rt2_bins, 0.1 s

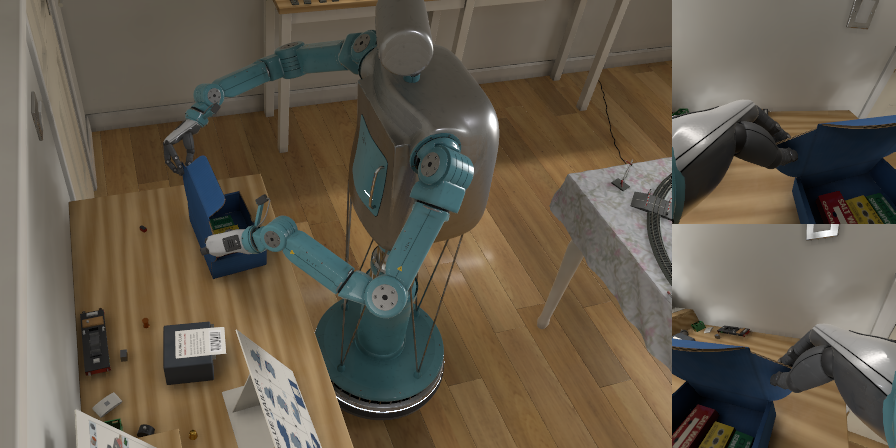R 577 -219 170, 0 71 -70, 100 2 2, 0, tips 15 37 125, 21 51 126, 4 53 126. L 546 67 171, 16 -69 -71, -98 -20 -2, 0, tips 15 -37 125, 21 -52 126, 4 -53 126. Base. Camera 689 1256 1453, -25 -66 -71, -95 29 7

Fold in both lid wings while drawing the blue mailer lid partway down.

0 127 128 127 129 129 116 255 129 135 124 128 124 126 128 125 127 127 128 127 128 128 140 254 129 121 125 127 133 126 129 130 126 128 128 128
